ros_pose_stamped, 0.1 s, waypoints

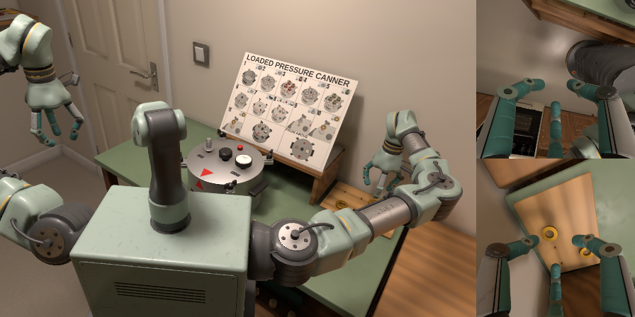R 494 -551 93, -1 1 -100, -15 99 1, 60, tips 0 -38 147, 33 19 147, -33 19 147. L 302 351 329, 0 0 -100, 24 -97 0, 41, tips 0 29 146, 25 -14 146, -25 -14 146. Base. Camera -371 -131 771, 82 4 -57, 8 -100 4
right_pose: {position: {x: 0.4943, y: -0.5509, z: 0.0927}, orientation: {x: 0.074, y: -0.997, z: -0.003, w: 0.003}}
right_gripper: {position: 0.0601}
right_thumb: {thumb_x: 0.0000, thumb_y: -0.0380, thumb_z: 0.1467}
right_index: {index_x: 0.0330, index_y: 0.0190, index_z: 0.1465}
right_middle: {middle_x: -0.0330, middle_y: 0.0189, middle_z: 0.1467}
left_pose: {position: {x: 0.3017, y: 0.3510, z: 0.3290}, orientation: {x: -0.993, y: -0.120, z: -0.002, w: 0.001}}
left_gripper: {position: 0.0415}
left_thumb: {thumb_x: 0.0000, thumb_y: 0.0289, thumb_z: 0.1465}
left_index: {index_x: 0.0250, index_y: -0.0140, index_z: 0.1461}
left_middle: {middle_x: -0.0247, middle_y: -0.0144, middle_z: 0.1465}
base: {forward: 0.0000, left: 0.0000, turn_left: 0.000}

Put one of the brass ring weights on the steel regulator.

right_pose: {position: {x: 0.5020, y: -0.5647, z: 0.0462}, orientation: {x: 0.072, y: -0.997, z: -0.001, w: 0.000}}
right_gripper: {position: 0.0605}
right_thumb: {thumb_x: 0.0000, thumb_y: -0.0387, thumb_z: 0.1466}
right_index: {index_x: 0.0336, index_y: 0.0191, index_z: 0.1463}
right_middle: {middle_x: -0.0333, middle_y: 0.0185, middle_z: 0.1469}
left_pose: {position: {x: 0.3011, y: 0.3515, z: 0.3290}, orientation: {x: -0.993, y: -0.120, z: -0.002, w: 0.001}}
left_gripper: {position: 0.0419}
left_thumb: {thumb_x: 0.0000, thumb_y: 0.0287, thumb_z: 0.1464}
left_index: {index_x: 0.0247, index_y: -0.0147, index_z: 0.1459}
left_middle: {middle_x: -0.0247, middle_y: -0.0145, middle_z: 0.1464}
base: {forward: 0.0000, left: 0.0000, turn_left: 0.001}
